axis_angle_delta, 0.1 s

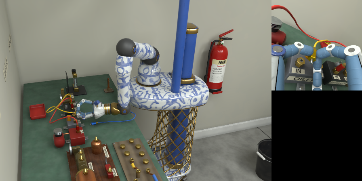R 512 231 928, 99 -13 -4, -12 -99 7, 10, tips 0 -16 132, 7 4 128, -12 9 132. Base. Camera 505 1517 1750, -21 -85 -48, -97 22 2

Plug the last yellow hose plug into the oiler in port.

position: -3.1 -1.6 0.6; rotation: -0.38 0.90 -0.22 6.7; gripper: 0.0; thumb: 0.0 0.5 -0.3; index: 0.0 0.0 0.0; middle: 0.5 -0.8 -0.5
base: 0.0 0.0 0.0
